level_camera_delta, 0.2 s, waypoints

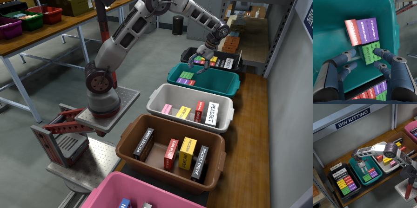R 229 565 1006, -36 93 4, -76 -32 56, 40, tips 18 -28 147, 18 28 147, -18 28 147, -18 -28 146. Base. Camera 731, 0 64 77, 100 0 0

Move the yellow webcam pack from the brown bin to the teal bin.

R488486443489535479499i500499500m500500500r500500500 B500500500
